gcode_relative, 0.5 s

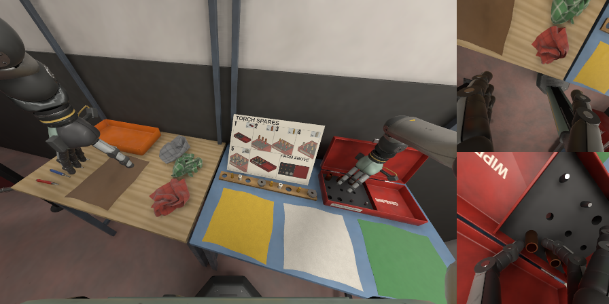R 558 -605 56, -1 3 -100, -52 86 3, 28, tips 0 -24 145, 23 102 129, 0 22 146, -23 103 129. L 421 363 335, 0 1 -100, 1 -100 -1, 126, tips 0 76 145, 23 -74 147, 0 -74 147, -23 -74 147. Base. Head 0 45. Camera 136 -1 668, 70 0 -71, 0 -100 0

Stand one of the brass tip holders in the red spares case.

T1 G91 G1 X-0.4 Y1.6 Z24.9 A0.0 B0.0 C0.0 S28.4
